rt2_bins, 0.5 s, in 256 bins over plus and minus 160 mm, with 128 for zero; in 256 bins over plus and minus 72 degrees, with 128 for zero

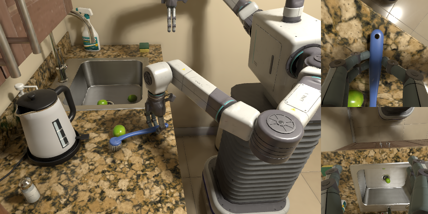R 489 -318 259, 0 0 -100, 0 100 0, 126, tips 0 -75 146, 12 74 147, -12 74 147. L 588 207 28, 3 -4 -100, -46 88 -5, 19, tips 0 20 145, 12 -15 146, -12 -15 146. Camera 611 871 628, -5 -80 -60, -100 6 1

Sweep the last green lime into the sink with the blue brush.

0 128 128 128 128 128 128 0 128 128 128 128 128 128 128 128 128 134 95 123 128 128 128 247 128 128 128 128 128 128 128 128 128
